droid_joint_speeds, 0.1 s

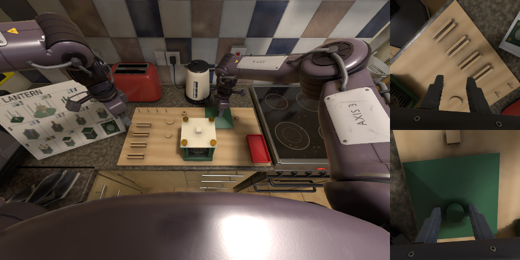R joints 100 12 -128 63 -61 24 54, 601 -135 71, 0 0 -100, -100 1 0, 42. L joints 137 54 -133 116 -76 22 -81, 433 273 224, 0 0 -100, 73 69 0, 34. Torso joints 841. Base. Head 0 57. Camera 127 2 628, 54 0 -84, 0 -100 0

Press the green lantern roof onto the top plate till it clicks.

[0.01, 0.04, 0.02, 0.08, 0.02, -0.07, 0.04, 0.87, 0.00, 0.00, 0.00, 0.00, 0.00, 0.00, 0.00, 0.69, 0.000, 0.000, 0.000, 0.00, 0.00, 0.00]
